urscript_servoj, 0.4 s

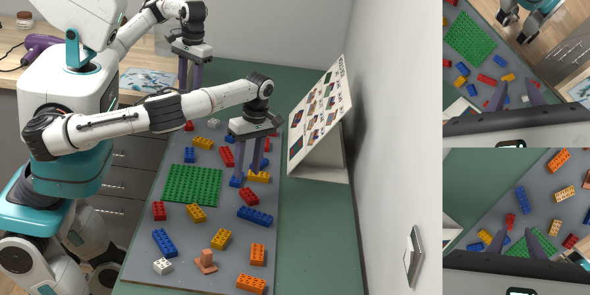R joints 114 7 -110 63 -61 87 -77, 538 -42 114, -1 0 -100, -80 -61 1, 48. L joints 129 60 -96 120 -59 104 -64, 333 252 193, 0 0 -100, -80 60 -1, 48. Torso joints 287. Base. Camera 517 -1508 1024, -3 87 -50, 99 9 9
servoj([1.9819, 0.1293, -1.9152, 1.0988, -1.0725, 1.5271, -1.3371]) # right
rq_move(159) # right
servoj([2.2518, 1.0548, -1.6760, 2.0924, -1.0295, 1.8147, -1.1239]) # left
rq_move(159) # left
set_torso([0.287])
set_base([0.000, 0.000, 0.0000])

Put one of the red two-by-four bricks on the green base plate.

servoj([1.8866, 0.0523, -1.9543, 1.0110, -1.1110, 1.4493, -1.2456]) # right
servoj([2.2806, 1.1736, -1.7747, 2.1358, -1.0943, 1.8070, -0.9232]) # left
set_base([0.000, 0.000, 0.0001])
